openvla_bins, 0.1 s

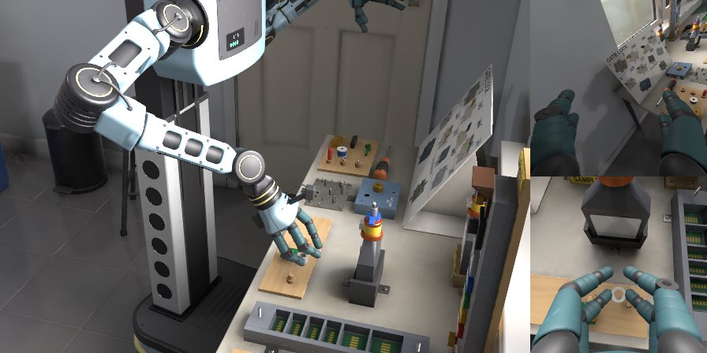R 85 148 1244, 57 76 32, -19 50 -85, 12, tips 19 -14 131, 19 14 131, -19 16 132, -19 -16 132. L 335 -466 1793, 55 69 -47, -83 53 -19, 112, tips 19 66 131, 19 -66 131, -19 -66 131, -19 66 131. Base. Camera 834, 0 -86 -51

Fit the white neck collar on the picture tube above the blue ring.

133 119 122 129 130 129 27 128 128 128 128 128 128 128 128 128 128 128 128 128 128 128 128 128 128 255 128 128 128 128 128 128 128 128 128 128 128 128 128 128 128
